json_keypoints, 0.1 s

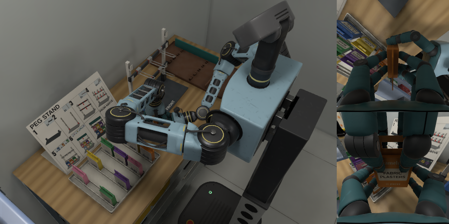R 415 52 939, 68 69 -22, 71 -70 1, 65, tips 18 -41 131, 19 41 131, -19 41 131, -19 -41 131. L 417 55 977, -1 0 -100, -71 -70 1, 17, tips 19 17 130, 19 -17 131, -19 -17 131, -19 17 131. Base. Camera -84 669 2015, 36 -52 -77, -82 -58 0
{"right": {"points": [332.4, -31.3, 966.0, 384.1, 81.9, 938.8, 445.0, 21.9, 939.3], "thumb": [18.2, -40.7, 131.1], "index": [18.6, 40.9, 131.1], "middle": [-18.6, 40.7, 131.1], "ring": [-18.6, -41.0, 131.2]}, "left": {"points": [417.4, 55.7, 1097.2, 403.4, 42.4, 977.3, 430.0, 68.5, 977.1], "thumb": [18.6, 16.5, 130.3], "index": [18.6, -16.9, 130.9], "middle": [-18.6, -16.5, 131.1], "ring": [-18.6, 16.8, 131.0]}, "base": [0.0, 0.0, 0.000]}

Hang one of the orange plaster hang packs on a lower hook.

{"right": {"points": [332.4, -31.4, 966.1, 389.7, 76.3, 939.1, 439.5, 27.3, 939.4], "thumb": [18.2, -34.0, 131.0], "index": [18.6, 31.5, 130.4], "middle": [-18.6, 30.5, 130.3], "ring": [-18.6, -32.2, 131.2]}, "left": {"points": [417.4, 55.7, 1097.0, 400.8, 40.0, 977.2, 432.5, 71.1, 976.9], "thumb": [18.6, 21.2, 130.4], "index": [18.6, -21.4, 130.9], "middle": [-18.6, -21.1, 131.2], "ring": [-18.6, 21.5, 131.0]}}
